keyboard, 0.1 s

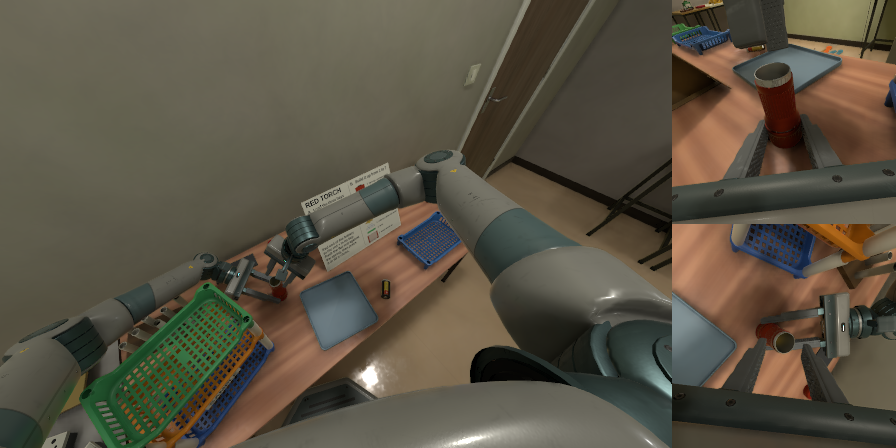R -182 640 339, -42 91 6, -82 -40 41, 54. L -199 756 341, 87 47 -13, -15 0 -99, 48. Base. Camera 776, 0 75 66, 100 0 0

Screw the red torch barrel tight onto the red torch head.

R> a2 r1 i2 q6 l3 L> x10
